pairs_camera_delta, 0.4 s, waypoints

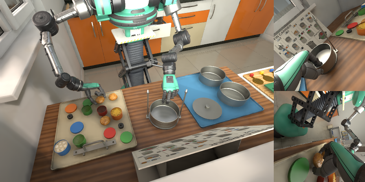R -211 48 825, 42 82 40, 63 -58 52, 32, tips 15 14 124, 15 79 125, 6 44 74, -10 40 66, -22 39 60. L 148 50 757, 1 83 56, 4 -56 83, 0, tips 15 -38 125, 25 -52 126, 6 -55 125, -10 -43 56, -22 -42 51. Base. Camera 624, -5 -71 -70

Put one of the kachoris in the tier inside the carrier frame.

R: position x=+1 y=+0 z=+0 grip=-4 thumb thumb_x=+0 thumb_y=+0 thumb_z=+0 index index_x=-1 index_y=-2 index_z=+0 middle middle_x=+1 middle_y=+0 middle_z=+0 ring ring_x=+0 ring_y=+0 ring_z=+0 little little_x=+0 little_y=-1 little_z=-1 | L: position x=+0 y=+1 z=+1 grip=+9 thumb thumb_x=+1 thumb_y=+6 thumb_z=-1 index index_x=+0 index_y=-8 index_z=-1 middle middle_x=+0 middle_y=-7 middle_z=+0 ring ring_x=+0 ring_y=+1 ring_z=+1 little little_x=+0 little_y=+1 little_z=+1 | base forward=+0 left=+0 turn_left=+0.0
